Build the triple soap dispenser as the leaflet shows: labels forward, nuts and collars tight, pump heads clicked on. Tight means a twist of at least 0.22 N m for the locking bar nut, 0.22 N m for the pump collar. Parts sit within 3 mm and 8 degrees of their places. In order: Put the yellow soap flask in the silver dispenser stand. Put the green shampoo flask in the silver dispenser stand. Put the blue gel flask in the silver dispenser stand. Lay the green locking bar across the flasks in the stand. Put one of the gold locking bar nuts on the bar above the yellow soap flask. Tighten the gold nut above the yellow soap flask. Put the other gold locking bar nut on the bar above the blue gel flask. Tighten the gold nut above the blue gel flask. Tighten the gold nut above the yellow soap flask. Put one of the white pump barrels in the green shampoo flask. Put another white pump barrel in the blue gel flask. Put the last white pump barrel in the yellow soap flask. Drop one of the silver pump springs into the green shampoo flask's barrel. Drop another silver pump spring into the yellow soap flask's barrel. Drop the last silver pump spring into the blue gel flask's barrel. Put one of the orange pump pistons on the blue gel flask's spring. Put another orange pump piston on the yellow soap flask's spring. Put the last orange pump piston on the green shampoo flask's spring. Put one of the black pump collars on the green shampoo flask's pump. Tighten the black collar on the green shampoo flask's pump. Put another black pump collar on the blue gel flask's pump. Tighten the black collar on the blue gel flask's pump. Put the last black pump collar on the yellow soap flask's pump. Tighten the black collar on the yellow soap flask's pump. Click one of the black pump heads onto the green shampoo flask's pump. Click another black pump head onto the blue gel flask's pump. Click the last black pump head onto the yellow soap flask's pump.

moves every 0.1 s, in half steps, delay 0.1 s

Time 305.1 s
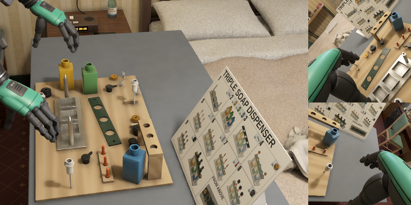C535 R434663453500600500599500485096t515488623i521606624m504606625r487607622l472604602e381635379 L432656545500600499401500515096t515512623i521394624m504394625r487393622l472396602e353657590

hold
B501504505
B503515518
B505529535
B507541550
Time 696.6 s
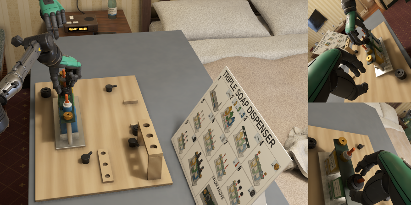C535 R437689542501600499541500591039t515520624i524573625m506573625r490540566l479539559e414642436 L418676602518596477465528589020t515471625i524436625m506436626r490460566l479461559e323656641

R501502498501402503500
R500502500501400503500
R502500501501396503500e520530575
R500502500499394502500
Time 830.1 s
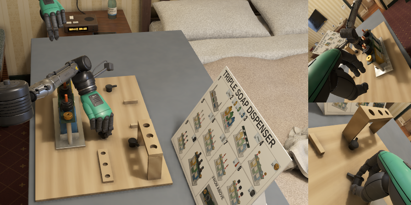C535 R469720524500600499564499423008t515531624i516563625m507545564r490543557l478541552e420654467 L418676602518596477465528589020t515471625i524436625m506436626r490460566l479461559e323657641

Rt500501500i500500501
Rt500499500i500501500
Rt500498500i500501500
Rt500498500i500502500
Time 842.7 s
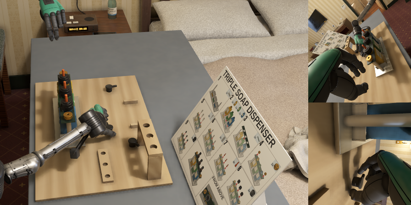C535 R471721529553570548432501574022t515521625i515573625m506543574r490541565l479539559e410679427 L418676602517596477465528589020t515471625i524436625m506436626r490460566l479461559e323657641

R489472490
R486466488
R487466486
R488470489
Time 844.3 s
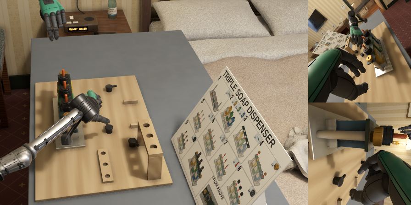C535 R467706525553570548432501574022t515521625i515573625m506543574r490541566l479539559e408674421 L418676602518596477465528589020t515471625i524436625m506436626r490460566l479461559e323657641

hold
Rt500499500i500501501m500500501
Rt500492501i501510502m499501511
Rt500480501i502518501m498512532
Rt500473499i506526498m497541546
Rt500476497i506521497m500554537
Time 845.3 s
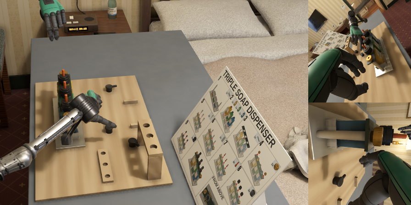C535 R467706525553570548432501574096t515489623i523605624m506604625r490541566l479539559e408674421 L418676602517596477465528589020t515471625i524436625m506436626r490460566l479461559e323657641

Rt500499500
Rt500503501i500499500m500499499
R499498502499504502500t500513502i500494501m500493500e501490498
R499500502496510503500t500517501i500489501m500488500
R500500504494520508500t500514500i500486500m500488500
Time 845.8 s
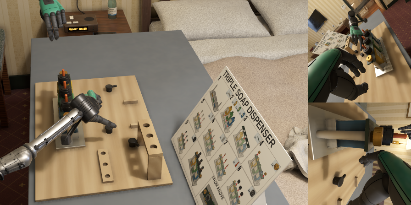C535 R467706525553570547433501574096t515493624i524603625m506604625r490541566l479539559e409673421 L418676602517596477465528589020t515471625i524436625m506436626r490460566l479461559e323657641

R501500507492530512500t500510500i500488500m500488500
R503500511491540518500t500511500i500489500m500488500
R505502512489548521500t500509500i500487500m500488500
R505502512490552524500t500506500i500488500m500488500
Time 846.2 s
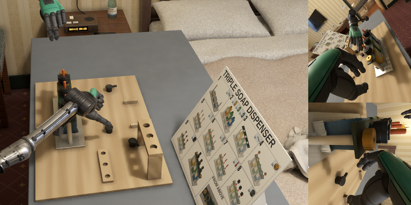C535 R467707526555577532450500587062t515510624i524587625m506588625r490541566l479539559e410669422 L418676602517596477465528589020t515471625i524436625m506436626r490460566l479461559e323657641

R505502512493554526500t500503500i500495500m500495500e515464523
R506502510497554528500t500503500i500496500m500495500
R508502511499554529500t500503500m500496500
R508504511501554528500t500504500
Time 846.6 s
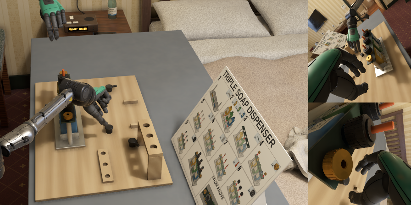C535 R469708527547588507486499599045t515516624i524576625m506577625r490541566l479539559e413662427 L418676602517596477465528589020t515471625i524436625m506436626r490460566l479461559e323657641

R509504509504554527500t500504500i500498500
R510504507507554526500t501500500i500499500
R510504507510556525500t500501500e509490522
R510504507512554524500t500499500i500501500e506492519
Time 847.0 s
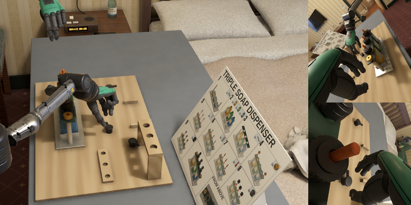C535 R470709529528596495526498597038t515520624i524573625m506574625r490541566l479539559e415660432 L418676602517596477465528589020t515471625i524436625m506436626r490460566l479461559e323657641

R510502507515554523500e504498513
R509504505515548519500e503502508
R505506503514540516500
R506502501512530511500t500501500
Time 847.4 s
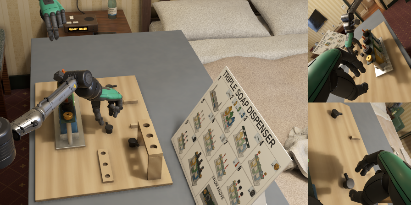C535 R471710530510599497561496579040t515519624i524574625m506574625r490541566l479539559e417659436 L418676602517596477465528589020t515471625i524436625m506436626r490460566l479461559e323657641

R504500502508522506500
R500500500504512505500
hold
hold
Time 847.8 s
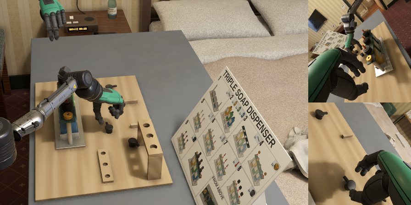C535 R472711531504600502573496568039t515520624i524574625m506574625r490541566l479539559e417660436 L418676602517596477465528589020t515471625i524436625m506436626r490460566l479461559e323657641

R501508498t500501500i500499500m500499500
R499516497501500498500t500504500i500498500m500498500
R497526496t500508499i500496500m500496499r500500498l500500498
R497530496t499500500i500499500m500499500r500500501l501500500
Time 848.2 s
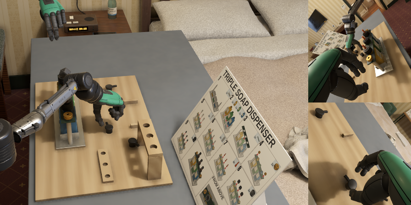C535 R472713530504600503574496568037t515521624i524573625m506573625r490541566l479539559e417661436 L418676602518596477465528589020t515471625i524436625m506436626r490460566l479461559e323657641

R499528497t500498500m500501500l500500501
R498518499r500500501l500500501
R500508500t500498500
hold
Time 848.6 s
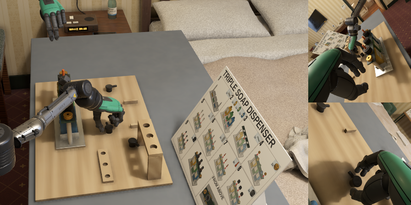C535 R472718530504600503574495567035t515522624i524572625m506572625r490541566l478539560e416664435 L418676602517596477465528589020t515471625i524436625m506436626r490460566l479461559e323657641

hold
Rt500503500i500497500m500498500
Rt500505500i500495500m500495500
Rt500505500i500495500
Rt500504500i500495500m500495500
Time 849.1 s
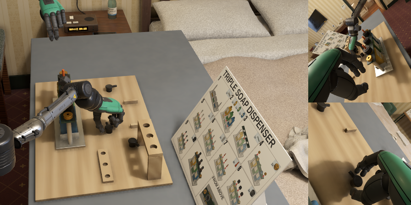C535 R472719530504600503574495568031t515524624i524569625m506570625r490541566l478539560e416664435 L418676602517596477465528589020t515471625i524436625m506436626r490460566l479461559e323657641

Rt500504500i500495500m500495500
Rt500504500i500495500m500495500
Rt500499500i500495500m501500500
Rt500502499i500499499m500499499
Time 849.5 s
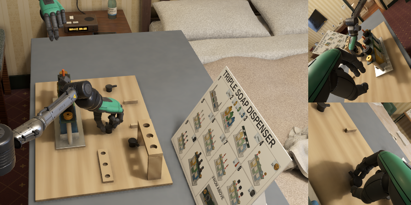C535 R472718530504600503574495568022t515528625i524564626m506565626r490541566l478539560e416664435 L418676602517596477465528589020t515471625i524436625m506436626r490460566l479461559e323657641

Rt500508498i499498499m500497499r500500499l501500499
Rt501511498i499497499m500495499r500500497l501500497
hold
Ri499496499m500495498r500500497l501500497
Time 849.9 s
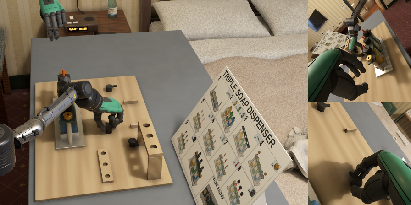C535 R472718530504600503574495568020t515529624i524563625m506565625r490541565l479539558e416664435 L418676602517596477465528589020t515471625i524436625m506436626r490460566l479461559e323657641

Rr500500497
Rl500500498
Rr500500497l500500498
hold
Ri500496499r500501497l500501498
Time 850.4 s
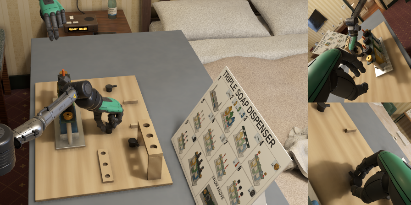C535 R472718530504600503574495568020t515529624i523563625m507564625r490540560l479539554e416664435 L418676602518596477465528589020t515471625i524436625m506436626r490460566l479461559e323657641

R500498500
R500494500
R500490500r500501498l500501498
R498490499
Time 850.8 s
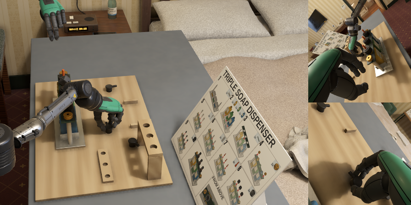C535 R472718530504600503574495568020t515529624i524562625m507564625r490541558l478540553e416664435 L418676602517596477465528589020t515471625i524436625m506436626r490460566l479461559e323657641

hold
Rr499502499l500501500
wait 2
R500502500
R500506500
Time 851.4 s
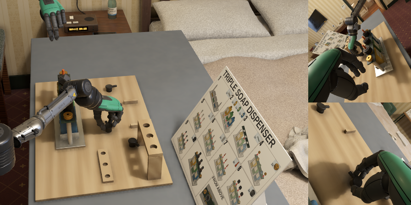C535 R472717530504600503574495568020t515529624i524562625m507564625r490543556l478542551e416663435 L418676602517596477465528589020t515471625i524436625m506436626r490460566l479461559e323657641

R500508500
R500506500
hold
Rt500506498i499497499m500496499
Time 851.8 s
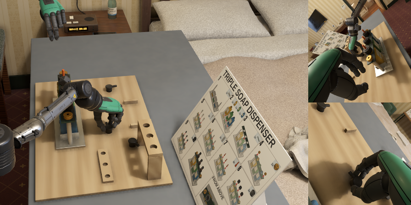C535 R472718530504600503574495568020t515529624i524562625m507564625r489543556l478542551e416664435 L418676602517596477465528589020t515471625i524436625m506436626r490460566l479461559e323657641

Rt500502500i500499500m500499500
Rt500499500i500501500m500501500
Rt500499500i500502500m500501500
Rt500498500i500502500m500502500
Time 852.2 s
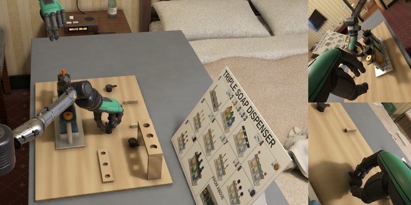C535 R472718530504600503574495568021t515528625i524563626m507565626r489543556l478542551e416664435 L418676602518596477465528589020t515471625i524436625m506436626r490460566l479461559e323657641

Rt500498500i500503500m500503500
Rt500495500i500507500m500506500r500499501l500499501
Rt500496500m500504500l500500503
Rr500498506l500499504
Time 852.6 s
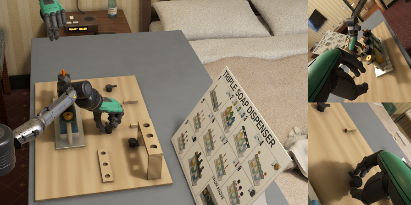C535 R472718530504600503574495568031t515524625i524569625m507570626r490543556l478542552e416664435 L418676602517596477465528589020t515471625i524436625m506436626r490460566l479461559e323657641

Rr500499504l501498506
Rr500499506
Rr500499505l501500502
Rl501500502
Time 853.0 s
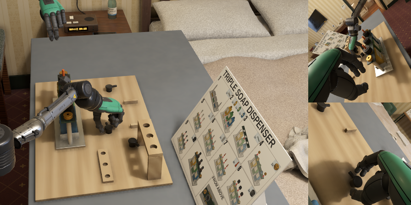C535 R472718530504600503574495568034t515522625i524571625m507571626r490541563l478540558e416664435 L418676602517596477465528589020t515471625i524436625m506436626r490460566l479461559e323657641

hold
Rr500500501
R500500500500502500500l500499501
R500500500501510498500
R498500499502520496500e500494500
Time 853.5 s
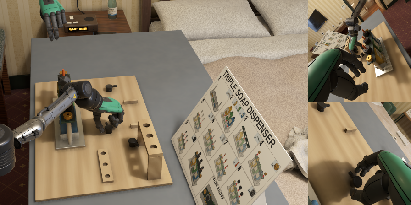C535 R472718530504600503574495567034t515522625i524571625m507571626r490540566l479539559e416664435 L418676602517596477465528589020t515471625i524436625m506436626r490460566l479461559e323657641

R496500498503524495500
R498500499503522495500
R500500500502514496500
hold
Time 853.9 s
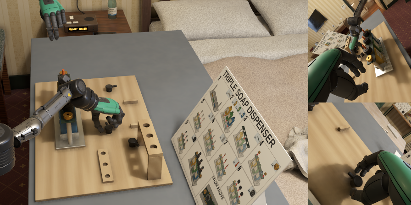C535 R472719530508600504583491555034t515522625i524571625m507571626r490540566l478539560e416663435 L418676602518596477465528589020t515471625i524436625m506436626r490460566l479461559e323657641

hold
hold
Rt500506500i500495500m500494500
hold
Rt500505500i500494500m500494500
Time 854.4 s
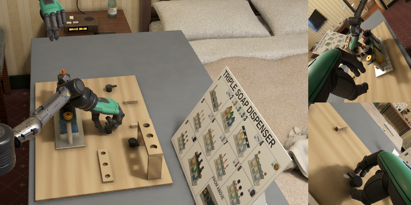C535 R472719530508600504584491553028t515525625i524569626m507568626r490540566l478539560e416664435 L418676602517596477465528589020t515471625i524436625m506436626r490460566l479461559e323657641

Rt500505500i500494500m500494500
Rt500500499i500494500m500499500
Ri500494500
Rt500505499i499499499m499496498
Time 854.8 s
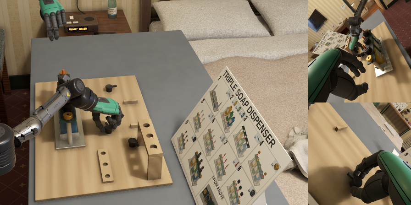C535 R472719530508600504584491553022t515527625i524562626m507565626r490540566l478539560e416664435 L418676602518596477465528589020t515471625i524436625m506436626r490460566l479461559e323657641

Rt501512498i499498499m499494498r500500498l501501498
Rt501511499r500500497
Rt501510498i499496499l501500497
Rm500494498r500500497l501500497
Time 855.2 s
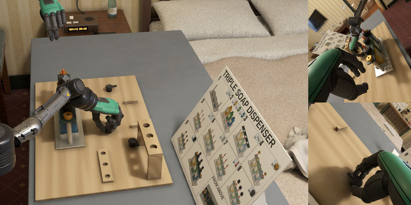C535 R472719530508600504584491553020t515529625i524563626m506564626r490540564l479540558e416664435 L418676602518596477465528589020t515471625i524436625m506436626r490460566l479461559e323657641

Rt500510497i499495498r500500497
Rr500500497l500500498
Rr500500497l500500498
Rm500493498l500500498
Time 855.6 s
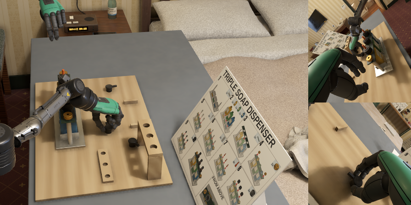C535 R472719530508600504584491553019t515529624i523562625m506564626r490540560l479539555e416664435 L418676602517596477465528589020t515471625i524436625m506436626r490460566l479461559e323657641

Rt500511498r500501497l500501498
Rt500511497l500501498
Ri500495499m500493497
Rt501512497r500501499l500501499
Rl500501499
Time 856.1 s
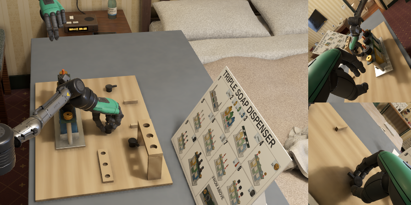C535 R472719530508600504584491553019t515529624i524562625m506564626r490541557l478541552e416664435 L418676602517596477465528589020t515471625i524436625m506436626r490460566l479461559e323657641

Rr500501499
R498498499i499494498r500501499
R498492499t501513497m500492497r500502499
R500490500
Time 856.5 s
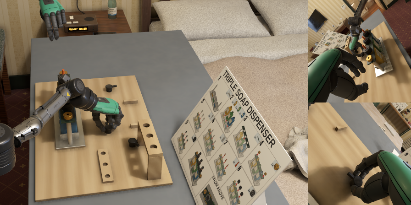C535 R472719530508600504584491553019t515529624i524562625m506564626r490542556l478542551e416664435 L418676602517596477465528589020t515471625i524436625m506436626r490460566l479461559e323657641

R500492500
hold
hold
hold
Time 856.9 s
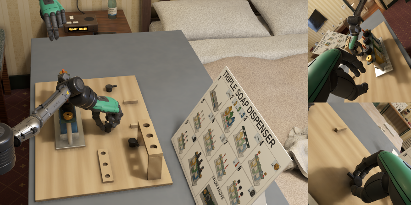C535 R472717530508600504584491553019t515529624i524562625m507564626r490543556l478542551e416663435 L418676602517596477465528589020t515471625i524436625m506436626r490460566l479461559e323657641

R500504500
R500508500
R500508500
R500506500
hold
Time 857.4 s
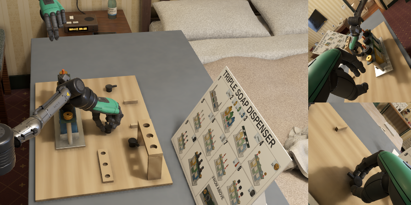C535 R472718530508600504584491553019t515529624i524562625m507564626r490543556l478542551e416664435 L418676602517596477465528589020t515471625i524436625m506436626r490460566l479461559e323657641

Rt501509498i499496499m499494498
Rt500503500i500499500m500498500
Rt500499500i500501500m500501500
Rt500498500i500502500m500502500
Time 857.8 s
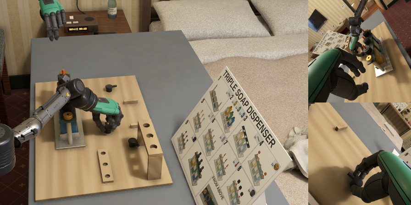C535 R472719530509600504584491553019t515529625i524562625m507563626r490543556l478542551e416664435 L418676602518596477465528589020t515471625i524436625m506436626r490460566l479461559e323657641

Rt500498500i500502500m500503500
Rt500498500i500503500m500503500
Rt500495500i500506500m500506500r500499501l500499501
Ri500507500r500499502l500500503
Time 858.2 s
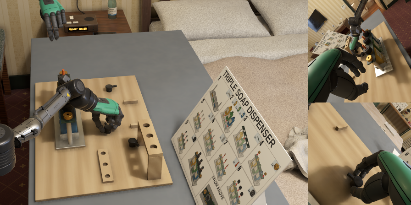C535 R472719530508600504584491553024t515526625i524564625m507567626r490543556l478542551e416664435 L418676602517596477465528589020t515471625i524436625m506436626r490460566l479461559e323657641

Rr500498506l500499503
Rr500499504l501498506
Ri499501500m500500499r500499507
Rr500499505l500500503
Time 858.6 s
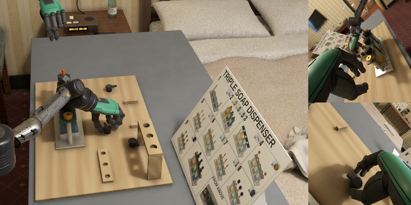C535 R472719530508600504584491553034t515522625i524571625m507571626r490541561l478540555e416664435 L418676602518596477465528589020t515471625i524436625m506436626r490460566l479461559e323657641

Rr500499503l500500502
Rr500500501
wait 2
R498498499499500502500
R496498498500500504500
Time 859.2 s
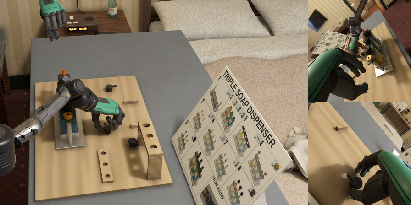C535 R472719530508600504584491553034t515522625i523571625m507571625r490540565l478539559e416664435 L418676602517596477465528589020t515471625i524436625m506436626r490460566l479461559e323657641

R495496497500500504500
R495498497498500504500
R496498498r500500501
R500498500499500502500
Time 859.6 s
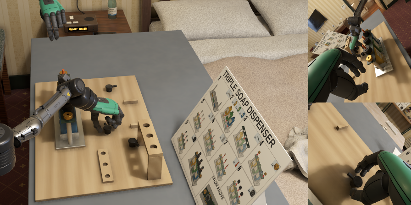C535 R471719529506600503584493553034t515522625i523571625m507571625r490540566l478539559e416664435 L418676602517596477465528589020t515471625i524436625m506436626r490460566l479461559e323657641

R500498500
hold
hold
Rt500507499i500496500m500496500
hold
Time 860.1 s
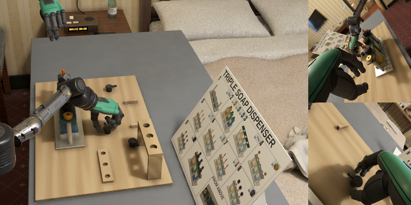C535 R471718529505600503584494553034t515522625i523571625m507571625r490540566l478539559e416663436 L418676602517596477465528589020t515471625i524436625m506436626r490460566l479461559e323657641

Rt500506500i500495500m500496500
Rt500503500i500495500m500496500
Rt500503500i500495500m500496500
Rt500499500i500495500m500501500
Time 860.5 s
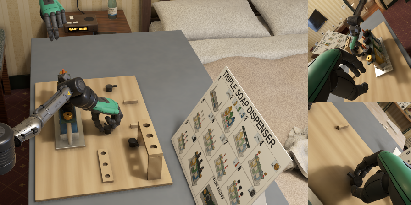C535 R471718529505600503584494553022t515528624i523565625m507566625r490540566l478539559e416663436 L418676602517596477465528589020t515471625i524436625m506436626r490460566l479461559e323657641

Rt500500499i500499500m500499500
Rt500506499i500499499m499497499r500500499
Rt501511498i499497499m499495499r500500497l501500497
Rt501509498m500496499
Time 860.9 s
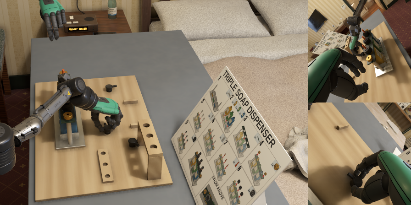C535 R471718529505600503584494553021t515529624i524563625m506566625r491540566l478539559e416663436 L418676602517596477465528589020t515471625i524436625m506436626r490460566l479461559e323657641

Rt501508498r500500497
Ri500496499m500495498r499500497l501501498
Rl501501498
Rt500508498r500500497l500500498
Rl500500498
Rt500509497i499496498r500501497l500500498
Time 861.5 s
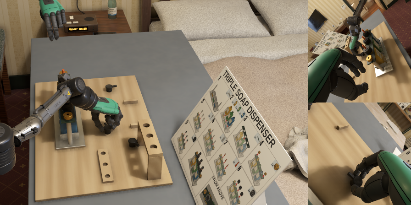C535 R471718529505600503584494553019t515530624i524563625m506565625r490540560l479540554e416663436 L418676602518596477465528589020t515471625i524436625m506436626r490460566l479461559e323657641

Rl500501498
Rr500501498
Rm500495498r500501498l500501499
Rt500510498i499495499l500501499
Rr499501499
R500498500r499501499
R500492500t500511497m500494498
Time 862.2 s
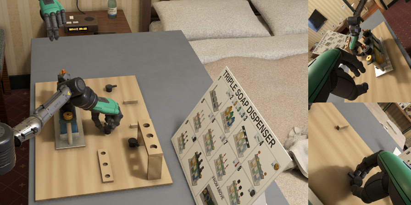C535 R471718529505600503584494553019t515530624i523563625m506565625r490542557l478541551e416663436 L418676602518596477465528589020t515471625i524436625m506436626r490460566l479461559e323657641

R500490500
Rt501511497
hold
hold
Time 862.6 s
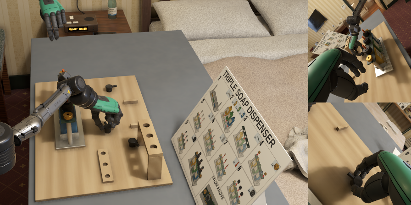C535 R471717529505600503584494553019t515530624i523563625m506565625r490543556l478542551e416663436 L418676602517596477465528589020t515471625i524436625m506436626r490460566l479461559e323657641

R498490499500498500500
R496478500500494500500
R487462504500486500500
R478452509499474502500e497476492
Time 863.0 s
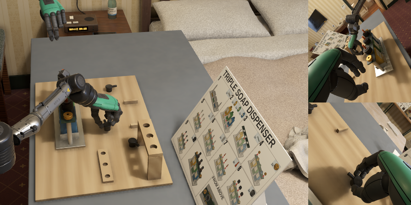C535 R470714529505600503583494556019t515530624i523563625m506565625r490543556l478542551e416662435 L418676602517596477465528589020t515471625i524436625m506436626r490460566l479461559e323657641

R467440512499460502500e495472488
R457434514498450504500
R452428516496444503500
R449432516496440503500
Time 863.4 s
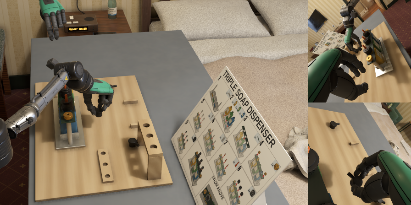C535 R462701532503600503562496578019t515530624i523563625m506565625r490543556l478542551e415657433 L418676602518596477465528589020t515471625i524436625m506436626r490460566l479461559e323657641

R448430518496436503500
R448432518496436503500
R447436520496436503500
R447442520496436503500e510484537
